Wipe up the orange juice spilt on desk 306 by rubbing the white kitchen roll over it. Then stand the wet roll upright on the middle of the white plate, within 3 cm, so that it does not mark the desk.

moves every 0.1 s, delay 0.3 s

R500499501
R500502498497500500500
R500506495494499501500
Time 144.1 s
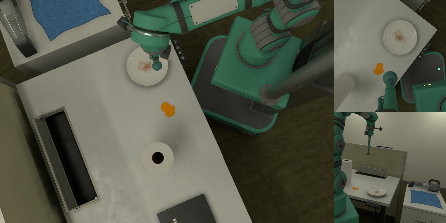C582 R490747321500600500537500593040e580673355

R501511492489499501500
R501514488485499501500
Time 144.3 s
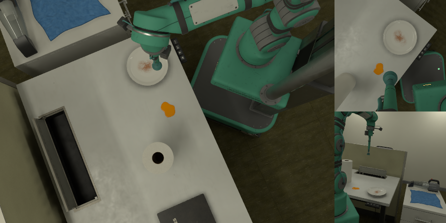C582 R490747320500600498537501593040e580674355

R500518485483499501500
R500518484482498502500
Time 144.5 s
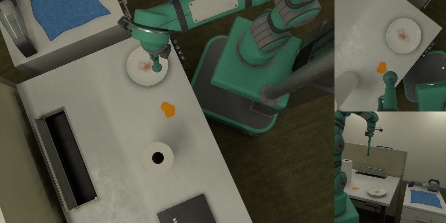C582 R490749318499600491536509593040e582674356

R500519484481498502500
R500519484481498502500
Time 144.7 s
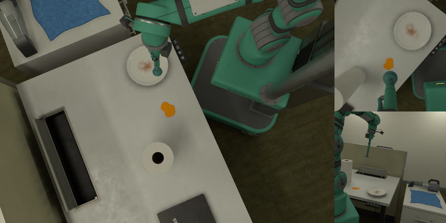C582 R490754315499598479535520591040e584674357

R500519483481498502500
R500518483481498502500
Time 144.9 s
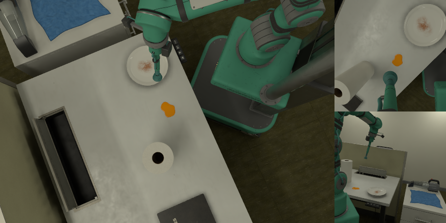C582 R490758311498594465533533588040e585674357

R500518484481499502500
R500519484481499501500
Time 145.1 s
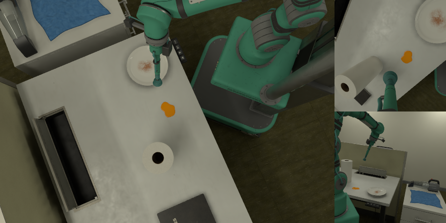C582 R490762308498588452531546583040e585675358

R500519483481498501500
R500519483481498502500
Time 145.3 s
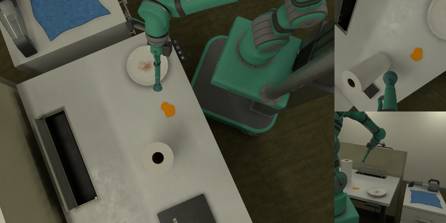C582 R490767304497580440530558576040e583676358

R500519484481499502500
R500519484481499502500
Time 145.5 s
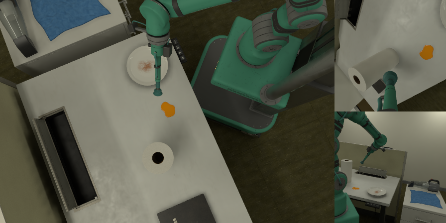C582 R490771300498571430528568568040e579677358

R500519483481498502500
R500519483481498502500
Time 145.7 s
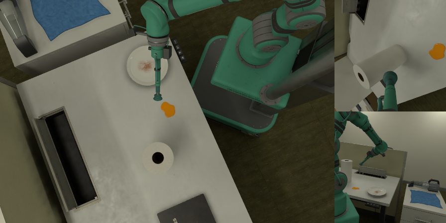C582 R490775296498560420527577557040e574680359

R500519484481499502500
R500518485481499502500
